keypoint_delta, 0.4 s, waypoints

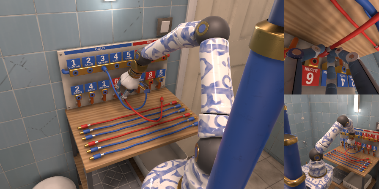R -73 587 890, -38 90 18, -76 -20 -62, 7, tips 0 -24 145, 3 1 146, -6 2 148. Base. Camera 675, 2 54 84, 100 -4 0

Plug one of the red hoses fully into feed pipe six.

R493495510519504520479494487t500528485i466482466m538480462 B500500500
